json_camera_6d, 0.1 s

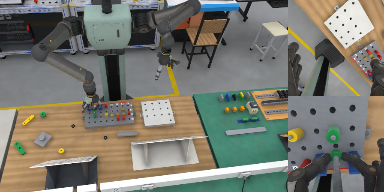R -350 86 1603, -4 64 77, -99 8 -12, 15, tips 0 -17 144, 23 81 144, 0 16 146, -23 78 145. L 125 -159 1476, -4 64 77, -59 61 -54, 126, tips 0 76 145, 23 -74 147, 0 -74 147, -23 -74 147. Base. Camera 1379, 4 -64 -77
{"right": {"position": [-0.350, 0.086, 1.603], "rotation": [0.133, 0.764, -0.631, -0.990, 0.077, -0.115], "gripper": 0.015, "thumb": [0.000, -0.017, 0.144], "index": [0.023, 0.081, 0.144], "middle": [0.000, 0.016, 0.146], "ring": [-0.023, 0.078, 0.145]}, "left": {"position": [0.125, -0.159, 1.476], "rotation": [0.810, 0.471, -0.350, -0.586, 0.608, -0.536], "gripper": 0.126, "thumb": [0.000, 0.076, 0.145], "index": [0.023, -0.074, 0.147], "middle": [0.000, -0.074, 0.147], "ring": [-0.023, -0.074, 0.147]}, "base": [0.000, 0.000, 0.000]}

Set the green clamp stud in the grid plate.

{"right": {"position": [-0.350, 0.095, 1.615], "rotation": [0.131, 0.763, -0.633, -0.991, 0.076, -0.113], "gripper": 0.001, "thumb": [0.000, 0.003, 0.135], "index": [0.023, 0.081, 0.144], "middle": [0.000, -0.016, 0.129], "ring": [-0.023, 0.078, 0.145]}, "left": {"position": [0.125, -0.160, 1.476], "rotation": [0.810, 0.471, -0.351, -0.586, 0.608, -0.536], "gripper": 0.126, "thumb": [0.000, 0.076, 0.145], "index": [0.023, -0.074, 0.147], "middle": [0.000, -0.074, 0.147], "ring": [-0.023, -0.074, 0.147]}, "base": [0.000, 0.000, 0.000]}
